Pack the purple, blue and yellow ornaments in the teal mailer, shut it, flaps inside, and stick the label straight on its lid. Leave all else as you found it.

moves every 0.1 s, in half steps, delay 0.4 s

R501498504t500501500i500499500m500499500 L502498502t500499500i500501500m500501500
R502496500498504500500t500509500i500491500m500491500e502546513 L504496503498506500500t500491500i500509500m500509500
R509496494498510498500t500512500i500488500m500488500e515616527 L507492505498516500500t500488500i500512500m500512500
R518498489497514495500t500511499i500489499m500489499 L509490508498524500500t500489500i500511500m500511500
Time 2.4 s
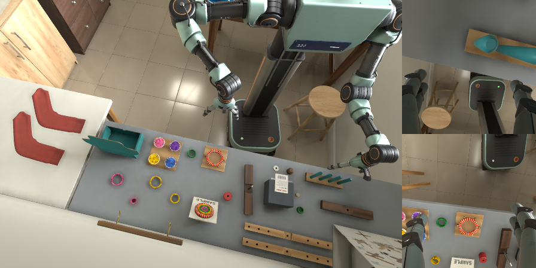C567 R530732373500600500600500498126t500425646i512574647m488574647e487653437 L683765322500600500400500502126t500575645i512426647m488426647e685720400

R521498487497514495500t500508499i500490499m500490499 L511490508496526499500t500492500i500511500m500511500
R521498485497516495500t500506500i500489500m500489500 L513488506496530497500t500494500i500511500m500511500
R531496475497526491500t500506500i500488500m500488500 L519484509495546495500t500494500i500511500m500511500
R546496461496536487500t500506500i500488500m500488500 L526474515493566495500t500494500i500504500m500504500
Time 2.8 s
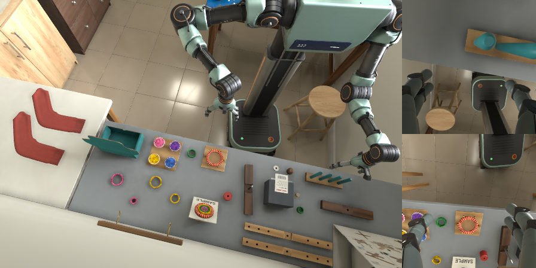C567 R530732372501600499600499495115t500433646i512565647m488565647e488664439 L684764322500600499400500507116t500567646i512434647m488434647e685720401

R557496451495546483500t500507500i500488500m500488500 L531468518493584493500t500493500i500504500m500504500
R565496445496552479500t500508500i500495500m500495500 L533466518492594488500t500498500i500501500m500501500
R570496439498556475500t500509500i500495500m500495500 L537464521493600484500t500494501i500509500m500509500
R572496438498556475500t500509500i500496500m500496500 L537464523493602482500t500498500i500502500m500502500
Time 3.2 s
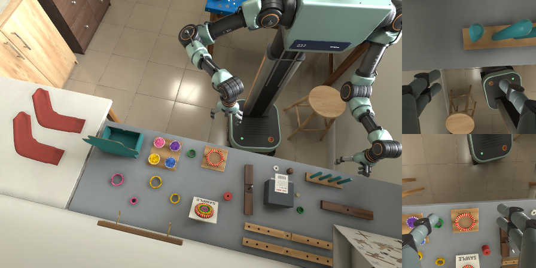C567 R537732366507600496597492478089t500444646i512550647m488550647e496688439 L687761324502600495407504538091t500557646i512449647m488449647e687722403

R572496438501556474500t500509500i500496500m500496500 L537464523493602481500
R572496436503556472500t500503500i500495500m500495500 L535462520494602479500t500489499i500507500m500507500
R570498437505556470500t500501500i500499500m500499500 L535462520496602477500t500499499i500499500m500499500
R568498437505554470500t500505500i500496500m500496500 L535462520497600473500
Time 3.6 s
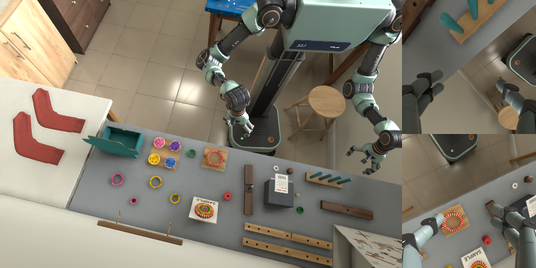C567 R550732354521597489580477444071t500453646i512541647m488541647e515710429 L694754327505599487453514587080t500551646i512454647m488454647e692724408

R568496439508552469500t500513498i500491499m500491499 L537462521497598471500
R565496443510548469500t500502500i500501500m500501500 L535464520497598469500
R556496449509542473500 L531466520499590469500
R546498459508534477500 L525472517501572474500
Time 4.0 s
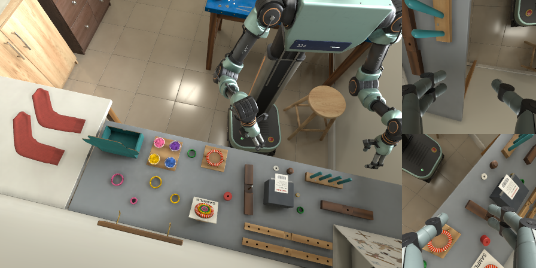C567 R566731340534592481544467417062t500458646i512537647m488537647e534720418 L701746331508597478527519594073t500546646i512456647m488456647e701725414

R534498471505526483500 L518478513500552480500
R522498480504518487500 L513486508501536486500
R512498488501512492500 L507490505499522492500
R505498495
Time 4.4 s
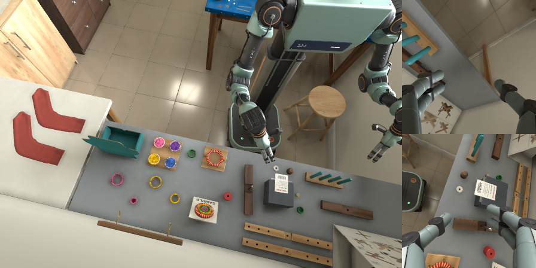C567 R578731329545586475511467406055t500463645i512536646m488536646e548722411 L708740334511595470579510561079t500549645i512453647m488453647e713724420

hold
L499498504500500500500
hold
R500498502
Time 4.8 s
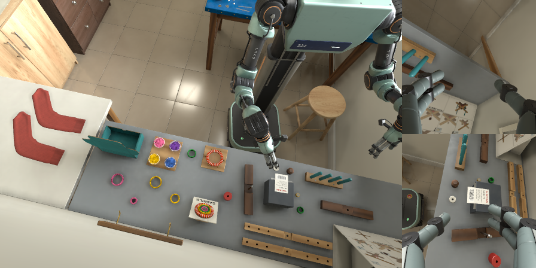C567 R584731323549582471493471405059t500462646i512538647m488538647e553723409 L711736336512593466594500534079t500549645i512453647m488453647e719722422

hold
R499496504 L499496504
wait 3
B500499499
B500495498
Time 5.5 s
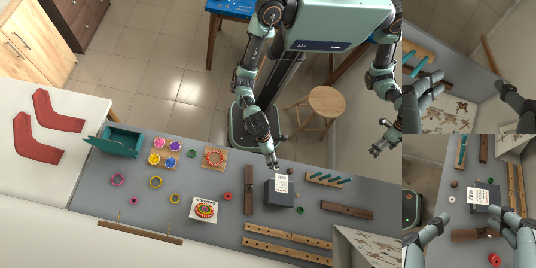C567 R584731323549582471493470405059t500462646i512538647m488538647e554723409 L711736336512593466594500534079t500549645i512453647m488453647e719722423

B500489496
B501482493
B501476489
B501470487
B501465485
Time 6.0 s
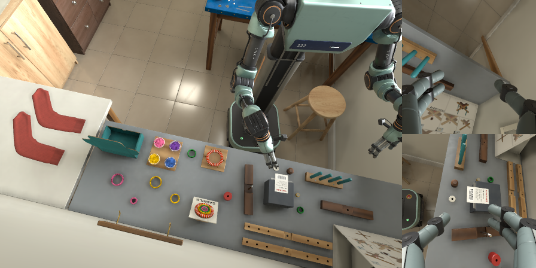C567 R583730324549582471493470405059t500462646i512538647m488538647e553723409 L710736336512593466594500534079t500549645i512453647m488453647e719721423

B501458482
B501453480
B501448478
B501443475
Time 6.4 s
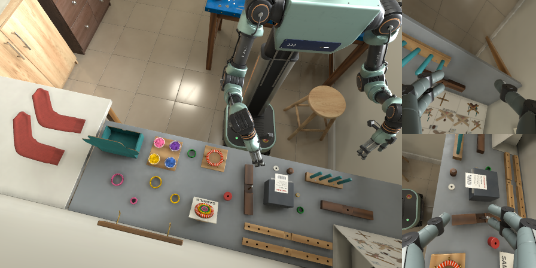C567 R570730325548582469490470405059t500462646i512538647m488538647e542723411 L697736334511593466595500531079t500549645i512453647m488453647e708722420

B501441474
B501436472
B502433471
B502429470
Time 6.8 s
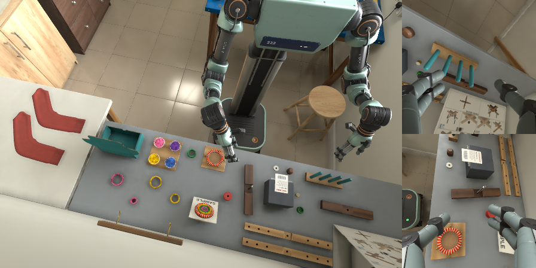C567 R539730329546582466484470406059t500462646i512538647m488538647e520723416 L666736330509593465597500525079t500549645i512453647m488453647e686721415

B501428469
B501426468
B501426468
B501425468
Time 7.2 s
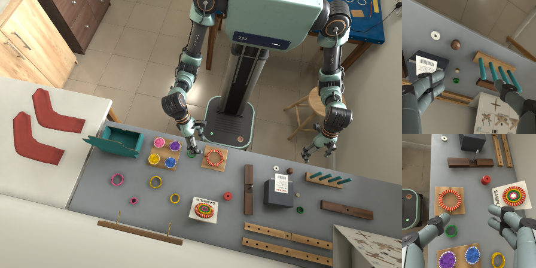C567 R501730337543582463476470408059t500462646i512538647m488538647e490723426 L628736327506593465599500517079t500549645i512453647m488453647e656721411

B501423467
B501425467
B501425467
B501427468
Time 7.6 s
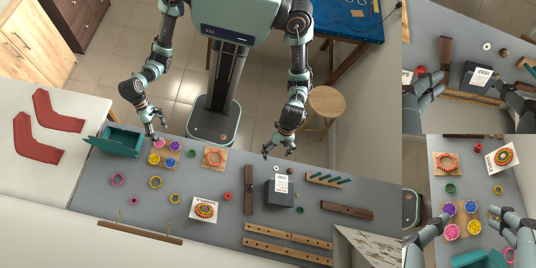C567 R458730350539582459468470410059t500462646i512538647m488538647e457723439 L584736328503593464600500507079t500549645i512453647m488453647e621721409

B501428469
B501433471
B501435472
B501440474
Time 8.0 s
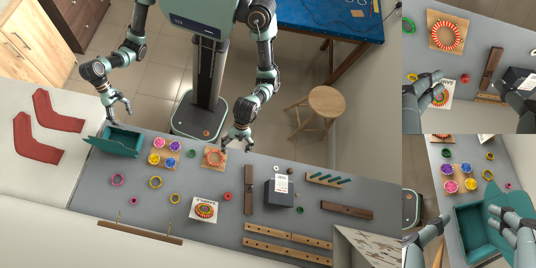C567 R416731368535582455459470414059t500462646i512538647m488538647e424723456 L539736333499593464600500498079t500549645i512453647m488453647e584721411

B501442475
B501448477
B501452479
B501457482
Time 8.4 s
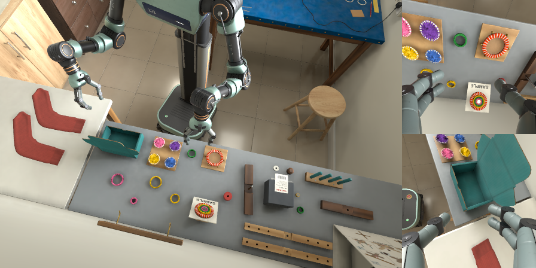C567 R385731384532582452453470417059t500462646i512538647m488538647e395723474 L505736341497593464600500490079t500549645i512453647m488453647e551721415

B501461484
B501468486
B501474488
B501480491
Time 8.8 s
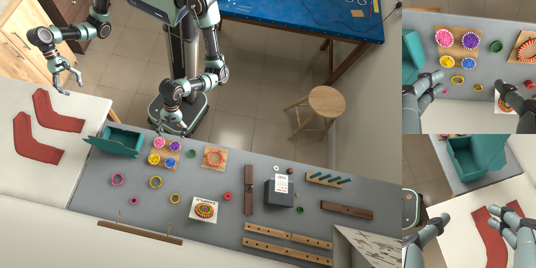C567 R355731403528582450446470421059t500462646i512538647m488538647e374723491 L471736351494593465598500483079t500549645i512453647m488453647e525722421

B501486494
B500493497
hold
hold
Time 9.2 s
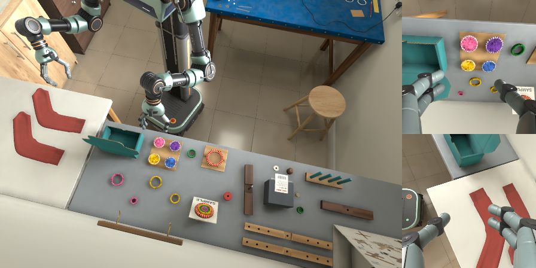C567 R339731414526582449443470423059t500462646i512538647m488538647e361723502 L454736357493593465598500479079t500549645i512453647m488453647e509722425

hold
hold
hold
hold
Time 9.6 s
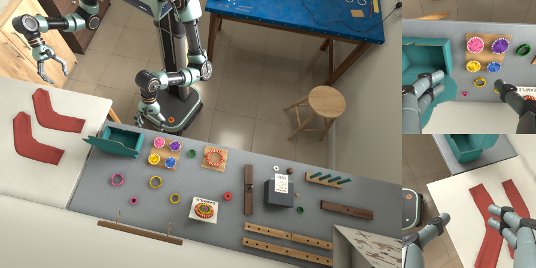C567 R337730416526582449443470424059t500462646i512538647m488538647e358723504 L451736358492593465598500478079t500549645i512453647m488453647e505722426

hold
hold
hold
L515514497504500499500
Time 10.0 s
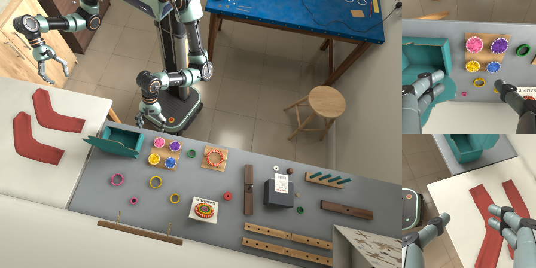C567 R337730416526582449443470424059t500462646i512538647m488538647e358723504 L451736358492593465598500478079t500549645i512453647m488453647e505721426

L528532493511500498500
L541548487517498497500
L548558484521498496500
L550562485521500496500
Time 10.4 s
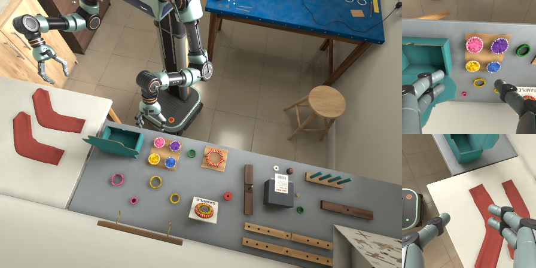C567 R337730416526582449443470424059t500462646i512538647m488538647e358723504 L451736358492593465598500478079t500549645i512453647m488453647e505721426

L550562485521500496500
L550562485521498496500
L550560485521498496500
L541550487517500497500
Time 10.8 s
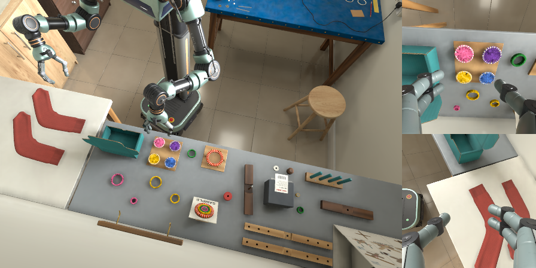C567 R337730416526582449443470424059t500462646i512538647m488538647e358723504 L459746356495597476598500479079t500549645i512453647m488453647e513718424

L532538490513500496500
L521524494509500497500
L514516499506500499500
L508506501502500498500
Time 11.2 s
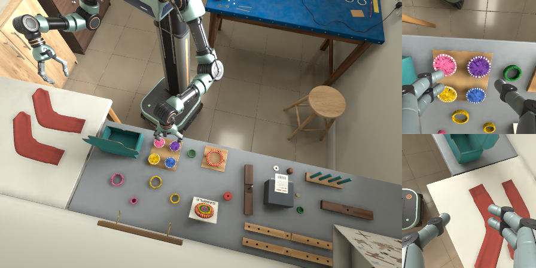C567 R337730416526582449443470424059t500462646i512538647m488538647e358723504 L469760352498600492598500480079t500549645i512453647m488453647e516714421

hold
L500498502
hold
L500502502t500496500i500504500m500504500
